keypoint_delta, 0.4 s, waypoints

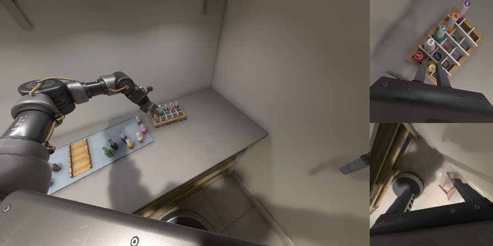R 565 386 140, 0 100 0, 98 0 -18, 110. L -189 537 583, 26 90 35, 80 0 -60, 24. Base. Head 10 48. Camera 614, 0 74 67, 100 0 0

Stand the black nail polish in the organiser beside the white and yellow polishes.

R500500500 L495461494 B500500500 E500500
